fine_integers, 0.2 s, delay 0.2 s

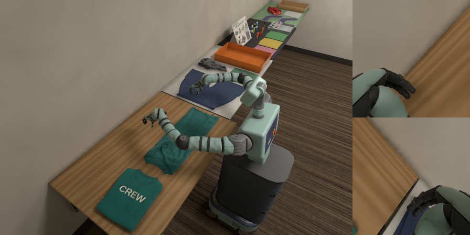R 658 -258 132, 0 0 -100, 100 1 0, 48, tips 12 9 105, 18 69 105, 3 70 105. L 739 251 133, 7 0 -100, -100 0 -7, 48, tips 12 -9 104, 18 -69 105, 4 -70 105. Base. Camera -93 1117 1302, 41 -61 -68, -83 -56 0
65791,-25754,13211,-22060,-22362,9,4811,1226,875,10458,1759,6936,10543,346,6955,10525,73888,25084,13257,-21896,21796,-767,4756,1206,-936,10440,1767,-6948,10540,352,-6957,10533,0,0,0

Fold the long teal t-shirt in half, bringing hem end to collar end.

65534,-25449,12791,-21031,-23303,35,4821,1241,840,10459,1755,6957,10544,350,6975,10529,71792,22071,12830,-20927,22791,-727,4767,1222,-907,10440,1763,-6968,10540,356,-6977,10536,-7,0,-1
